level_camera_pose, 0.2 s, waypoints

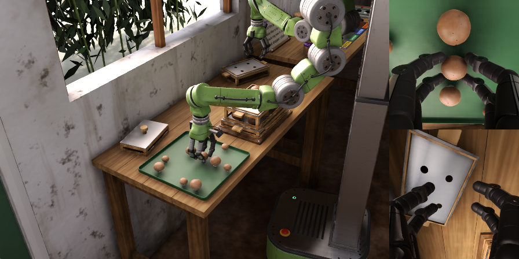R 268 830 1992, 0 100 0, 80 0 -59, 54, tips 18 -35 147, 18 35 147, -18 35 147, -18 -35 147. L -18 928 1278, 0 100 0, -59 0 -80, 26, tips 19 22 146, 18 -20 147, -18 -21 146, -18 20 147. Base. Camera 960, -3 54 84, 100 5 0
R567707748500600500580500441054t500500500i500500500m500500500r500500500 L495732570500600500441500420026t500500500i500500500m500500500r500500500 B500500500

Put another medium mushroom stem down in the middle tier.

R567707748500600500580500441053r500499500 L495732570500600500440500420018t500496500i500505500m500503500r500495500
